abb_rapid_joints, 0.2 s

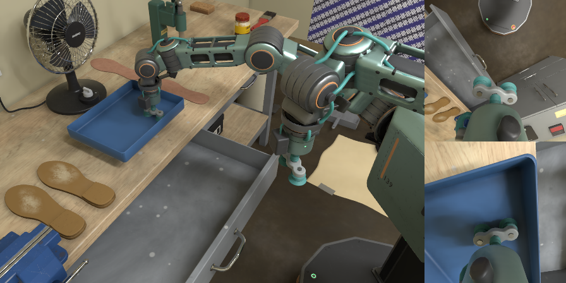R joints 120 20 -19 46 -19 -71 -54, 669 -510 851, 0 0 -100, -71 70 0, 0. L joints 157 -5 53 77 71 -74 -18, 459 13 1086, 0 0 -100, 0 100 0, 40. Torso joints 475. Camera 724 447 1599, -18 -72 -67, -97 25 0
T_ROB_R: MoveAbsJ [120.1,20.4,-18.5,45.9,-19.4,-71.2,-53.5], vmax, fine, tool0;
T_ROB_R: g_MoveTo 0.0;
T_ROB_L: MoveAbsJ [156.9,-5.0,53.1,77.5,70.6,-73.6,-18.3], vmax, fine, tool0;
T_ROB_L: g_MoveTo 40.0;
Set_torso [475.0];

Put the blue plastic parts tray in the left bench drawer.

T_ROB_R: MoveAbsJ [128.1,14.8,-23.5,63.5,-20.9,-62.1,-52.6], vmax, fine, tool0;
T_ROB_L: MoveAbsJ [156.8,-4.9,53.2,77.6,70.7,-73.5,-18.2], vmax, fine, tool0;
